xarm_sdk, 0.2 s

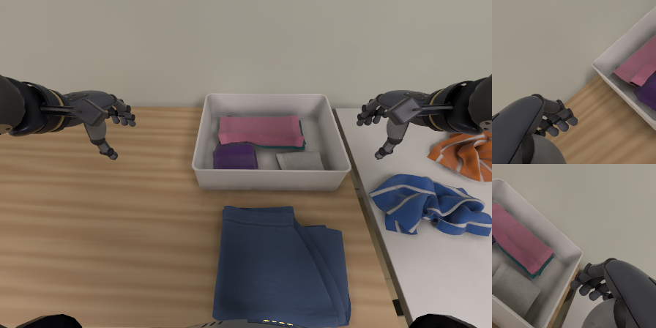R 441 -261 1073, 12 0 -99, 99 10 12, 70, tips 15 5 125, 21 89 125, 4 89 125, -13 89 122, -27 92 108. L 441 258 1074, 13 0 -99, -99 10 -12, 69, tips 15 -5 125, 21 -89 126, 4 -89 125, -13 -90 122, -27 -90 109. Base. Head 0 53. Camera 125 0 1396, 61 0 -80, 0 -100 0
right.set_servo_cartesian([441.5, -260.7, 1073.5, 173.1, 0.5, 95.8])
right.set_gripper_position(617)
right.move_thumb(14.9, 4.7, 124.6)
right.move_index(21.5, 89.2, 125.4)
right.move_middle(3.8, 89.4, 125.2)
right.move_ring(-12.7, 89.3, 121.8)
right.move_little(-27.4, 91.6, 108.4)
left.set_servo_cartesian([441.0, 258.2, 1073.6, -172.9, 0.9, -95.9])
left.set_gripper_position(615)
left.move_thumb(15.0, -4.6, 124.5)
left.move_index(21.4, -88.7, 125.6)
left.move_middle(3.8, -89.4, 125.3)
left.move_ring(-13.0, -89.6, 121.9)
left.move_little(-27.4, -90.3, 108.8)
base.move(0.0, 0.0, 0.0)
head.move(-0.1, 52.7)

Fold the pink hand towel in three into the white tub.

finish()
